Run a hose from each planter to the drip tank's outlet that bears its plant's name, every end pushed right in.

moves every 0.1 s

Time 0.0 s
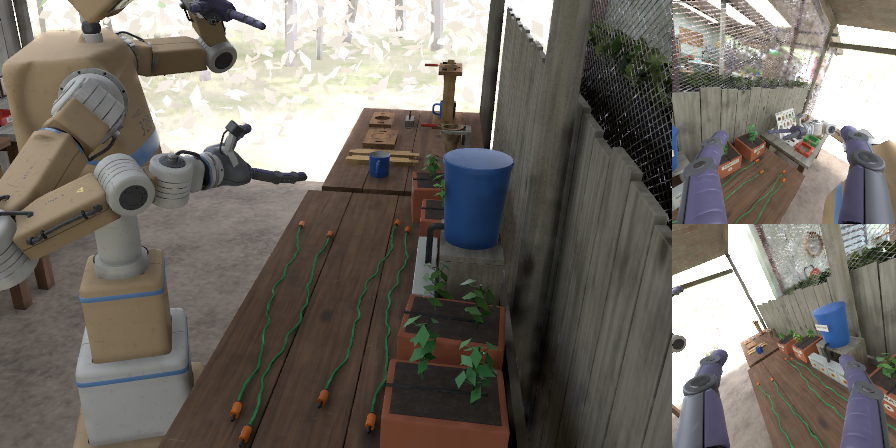C525 R470593523560507580570543443126t500426646i500574647e376604450 L443542596538507408412472461126t500575646i500426647e418576697

R498499501t500501500i500499500 L498499501t500499500i500501500
R499503500501501504500t500512500i500488500 L498505504499499505500t500488500i500512500
R500510500503502510500 L496514509498499514500t500488500i500512500
R500518499506504518500t500510499i500490499 L495525516497497524500t500490500i500511500
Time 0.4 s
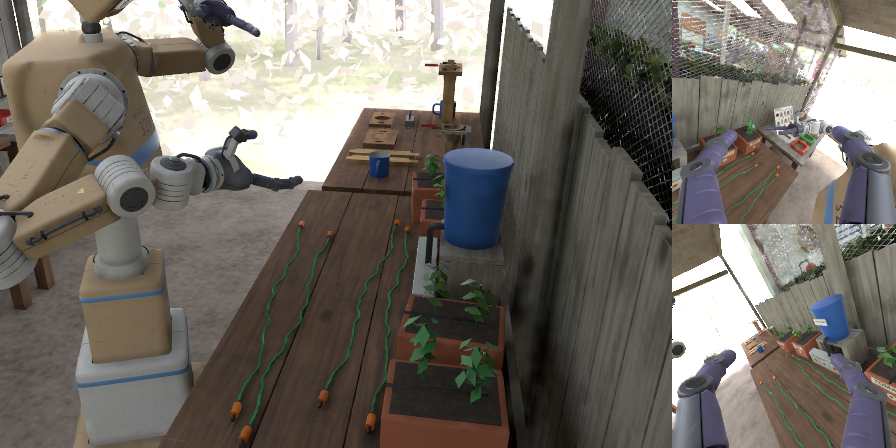C525 R470596522561510579564552444109t500437646i500562647e376604450 L442546598538511408417460461109t500563646i500437647e416577699

R500526498508506526500t500507499i500490499 L494537523496495534500t500493500i500511500
R501531497509508530500t500506500i500489500e504502500 L493544526495493540500t500494500i500511500
R502532498510509530500t500505500i500488500e506503500 L493544526495491541500t500495500i500511500
R502531497510511530500t500506500i500488500e506499498 L493543526496489541500t500494500i500511500
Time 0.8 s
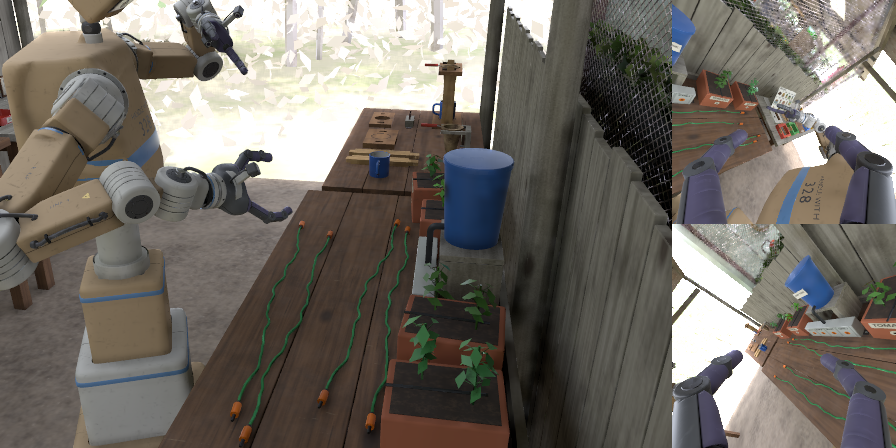C525 R471610521562525574528581448088t500445646i500549647e376604449 L441565609538527412458420457089t500556647i500450647e406583707

R501531497510512530500t500507500i500488500 L493544526496488541500t500493500i500511500
R500530497509513529500t500508500i500488500 L493543525496486540500t500492500i500511500
R500530497509514529500t500508500i500488500 L493541524496484539500t500492500i500512500
R500530497510516528500t500508500i500488500 L492541524497483537500t500492500i500512500
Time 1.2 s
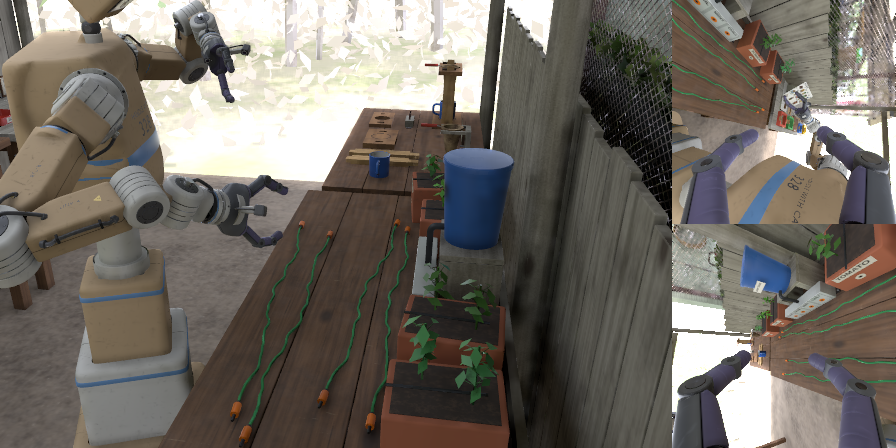C525 R472624519562542567481590461064t500454646i500535647e379602448 L438585620535544418520410460065t500546647i500464647e394587714

R501529496510517527500t500508500i500488500 L492542525497481537500t500492500i500512500
R500527496509518526500t500509500i500490500 L491540524497479536500t500493500i500511500
R499527496509519526500t500512500i500495500 L491539524498478536500t500489500i500506500
R499526496509520525500t500512500i500497500 L491538524498476535500t500488500i500504500
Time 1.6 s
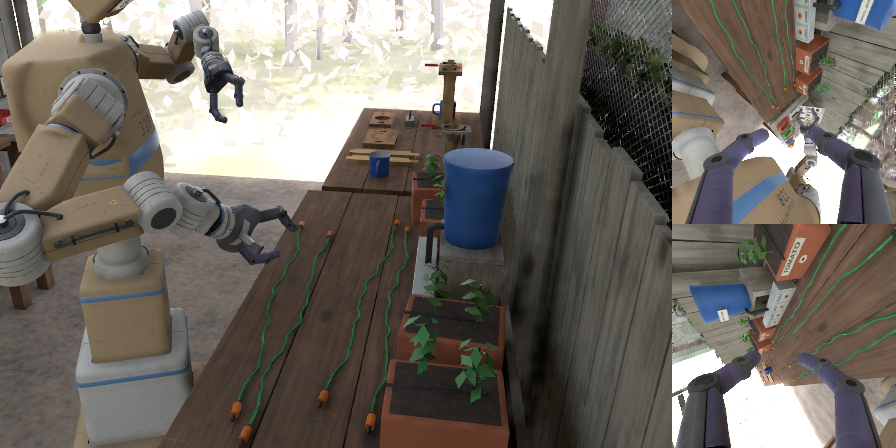C525 R472636518560554558445581482043t500465646i500525647e384601446 L435601630532558425568431475045t500536647i500475647e383588718

R499525496509521524500t500512500 L491537524498475533500t500487500e482492506
R498525496509522523500t500510497i500482494 L489537524499473532500t500495498i500510497e482491506
R497524496509524523500t500504500i500499500 L489536525500471532500t500483494i500528489e487493504
R496522496508524521500t500511497i500485495 L488534523500471530500t500498500i500499500e490493503
